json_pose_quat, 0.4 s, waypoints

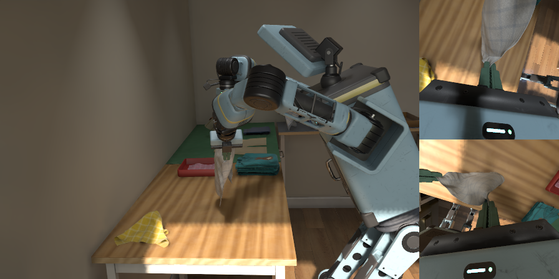R 477 -173 1145, 5 3 -100, 54 -84 1, 2. L 471 -4 1035, 8 -59 -80, -99 -13 0, 2. Base. Camera 331 1433 1430, 13 -97 -22, -99 -12 -6
{"right": {"position": [0.477, -0.173, 1.145], "rotation": [0.006, -0.959, -0.283, -0.029], "gripper": 0.002}, "left": {"position": [0.471, -0.004, 1.035], "rotation": [0.207, 0.714, -0.626, 0.235], "gripper": 0.002}, "base": [0.000, 0.000, 0.000]}

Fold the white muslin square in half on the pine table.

{"right": {"position": [0.464, -0.190, 1.130], "rotation": [0.004, -0.910, -0.413, -0.022], "gripper": 0.000}, "left": {"position": [0.455, 0.004, 1.050], "rotation": [0.152, 0.720, -0.656, 0.169], "gripper": 0.000}}
